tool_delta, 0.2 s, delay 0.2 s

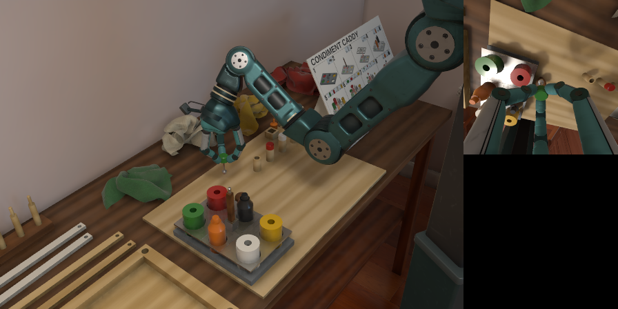R -57 724 995, 1 100 0, 80 0 61, 16, tips 0 -15 151, 15 8 151, -15 9 151. Base. Camera 887, -3 59 81, 100 5 0

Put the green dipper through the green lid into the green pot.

R466406500500500500497t500524485i469482476m531483477 B500500500
